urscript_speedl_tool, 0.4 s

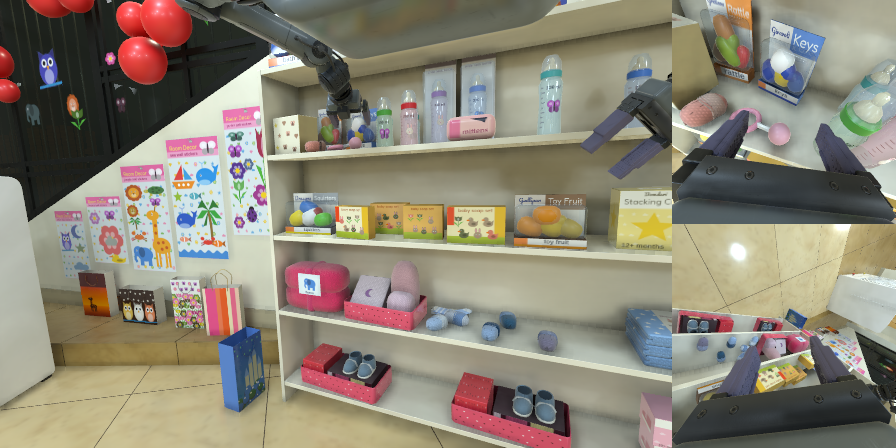R 465 2 616, -61 72 34, -79 -58 -20, 70. L 59 -151 1168, 25 45 85, 96 0 -29, 94. Base. Camera 937, -1 15 99, 100 5 0

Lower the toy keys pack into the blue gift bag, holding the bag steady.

speedl(in_tool([0.000, 0.000, 0.000, 0.00, 0.00, 0.00]), a=5) # right
rq_move(65) # right
speedl(in_tool([0.059, -0.004, 0.146, 0.00, 0.00, 0.00]), a=5) # left
rq_move(0) # left
set_base([0.000, 0.000, 0.000])
